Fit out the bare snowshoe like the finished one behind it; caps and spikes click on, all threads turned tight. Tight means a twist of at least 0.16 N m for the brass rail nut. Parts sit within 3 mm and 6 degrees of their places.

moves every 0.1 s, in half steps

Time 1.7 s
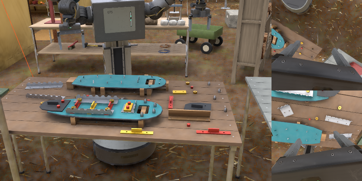C524 R410609650500600500402500480110e372531699 L597606722500600500598500520110e604527783

hold
hold
R500502500e497496497 L500502500e506496498
Re494490494 Le510490497
Re493486490 Le513484494
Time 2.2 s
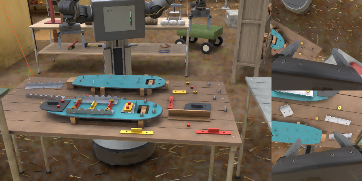C524 R410610650500600500402500480110e371530698 L597606722500600500598500520110e605526783

R500500500e493484490 Le513484494
Re493484492 L500500500e511484494
Re496488493 L500498500e508486498
R500498500 Le504492499
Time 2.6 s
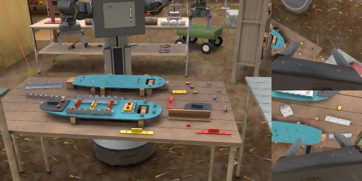C524 R410610650500600500402500480110e370527696 L597606722500600500598500520110e607523782

hold
hold
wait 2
L503500503
L508500506499498503500
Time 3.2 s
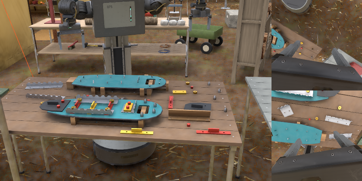C524 R410609650500600500402500480110e370527696 L598606722500600500598500520110e607523782

L513500508497498503500
L519500513495498506500e512510530
L524502516494498506500e512512538
L527506519492498509500e516518543
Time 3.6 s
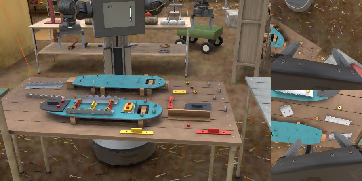C524 R410609650500600500402500480110e370527696 L602607724496600496597505522110e610525787

L529508520490498509500e520526548
R500500500 L530512522489496512500e523534552
L531518524489498512500e523542553
L528524523488500514500e524550555
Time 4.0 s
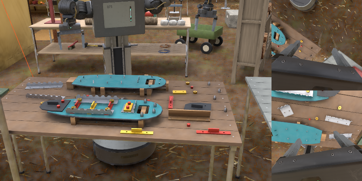C524 R410609650500600500402500480110e370527696 L608610729488599489596515522110e614532797

L523530520486502515500e523556553
L518538517485502517500e525566553
L512546511483506520500e525574547
L503552503481508521500e525584538
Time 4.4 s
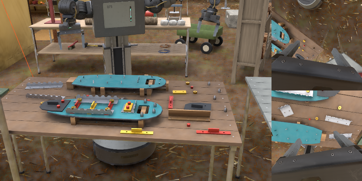C524 R410609650500600500402500480110e370527696 L611618732474594478594530517110e619545808

L492558494479512521500e523594526
L480560483479516521500e521598514
L468562472479520521500e518598498
L456562461478524522500e516600484
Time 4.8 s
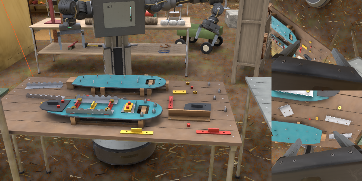C524 R410609650500600500402500480110e370527696 L607630728458585469589545501110e623564811

L442560449477528520500e513602469
L429554436474532519500e512596452
L419548429476534516500e505586436
L409536420473538513500e499576423
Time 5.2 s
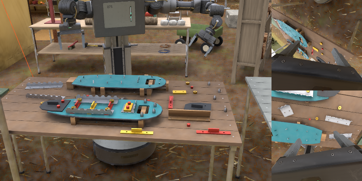C524 R410609650500600500402500480110e370527696 L592641715440573468580554473110e625583802

L401528418473542508500e494560409
L394520416472544505500e490550396
L394508418473546502500e484532390
L394500423472546498500e480518385
